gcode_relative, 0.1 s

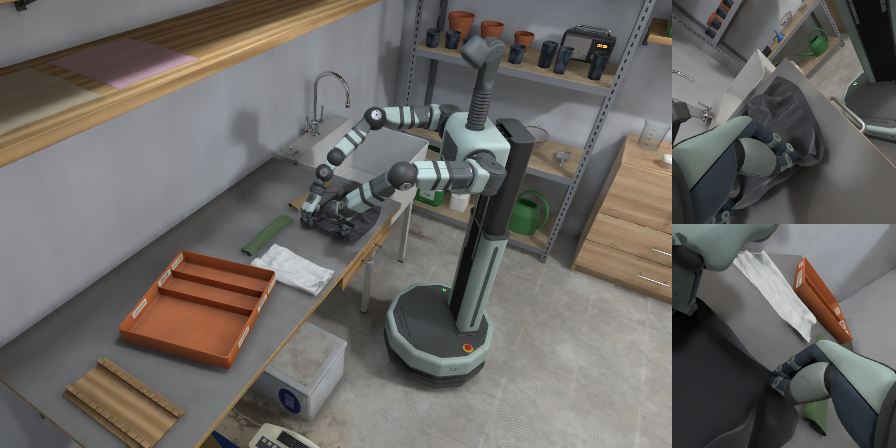R 636 -9 886, 0 0 -100, 68 74 0, 0, tips 15 36 102, 18 45 106, 4 39 105, -10 38 102. L 513 73 885, -2 0 -100, 44 90 -1, 0, tips 8 -37 103, 17 -38 104, 1 -45 106, -10 -37 101. Base. Camera 740 1450 2039, -11 -78 -62, -99 11 3

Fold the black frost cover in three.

T1 G91 G1 X3.2 Y3.4 Z-3.1
T2 G91 G1 X2.6 Y4.3 Z-4.2 A-0.1 B0.0 C0.0 S0.0
